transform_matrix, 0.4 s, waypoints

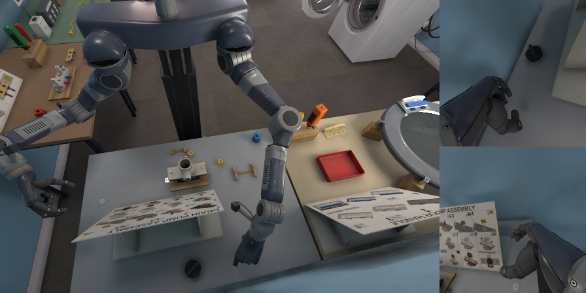R 423 -426 200, 12 72 -68, 99 -17 0, 68, tips 15 5 125, 24 88 125, 6 88 125, -10 40 66, -22 39 59. L 684 122 44, 0 0 -100, -76 65 0, 19, tips 16 -23 106, 17 -71 108, 6 -44 74, -10 -40 66, -22 -39 60. Base. Camera 701 12 863, -49 13 -86, 21 98 3
right matrix: 0.118 0.985 0.124 0.423 0.673 -0.171 0.720 -0.426 0.730 -0.001 -0.683 0.200; gripper: 0.068; thumb: 0.015 0.005 0.125; index: 0.024 0.088 0.125; middle: 0.006 0.088 0.125; ring: -0.010 0.040 0.066; little: -0.022 0.039 0.059
left matrix: -0.649 -0.761 0.002 0.684 -0.761 0.649 0.002 0.122 -0.003 -0.001 -1.000 0.044; gripper: 0.019; thumb: 0.016 -0.023 0.106; index: 0.017 -0.071 0.108; middle: 0.006 -0.044 0.074; ring: -0.010 -0.040 0.066; little: -0.022 -0.039 0.060
base: 0.000 0.000 0.000

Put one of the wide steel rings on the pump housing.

right matrix: 0.118 0.985 0.124 0.422 0.673 -0.171 0.720 -0.427 0.730 -0.002 -0.683 0.200; gripper: 0.069; index: 0.024 0.089 0.126; little: -0.022 0.040 0.059
left matrix: -0.649 -0.760 0.002 0.684 -0.760 0.649 0.001 0.123 -0.002 0.000 -1.000 -0.006; thumb: 0.017 -0.023 0.106; index: 0.017 -0.070 0.108; little: -0.021 -0.039 0.060
